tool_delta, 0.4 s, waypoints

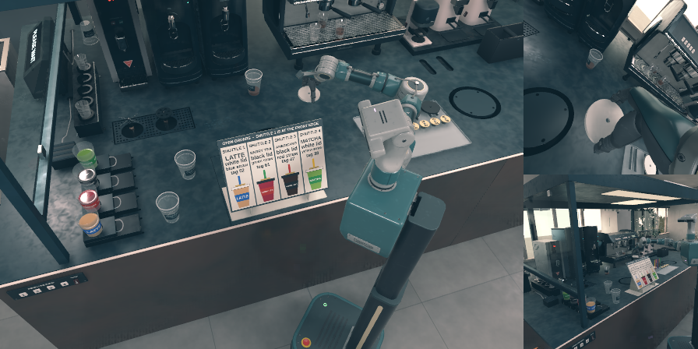R 202 1144 1414, -1 100 -1, -26 0 97, 85, tips 16 -3 126, 24 97 126, 6 97 126, -10 43 56, -22 42 51. Base. Camera 1438, 0 77 64, 100 0 0

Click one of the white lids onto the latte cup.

R503500500500500500485t502551496i498472500m500474498r500500500l501499501 B551557550
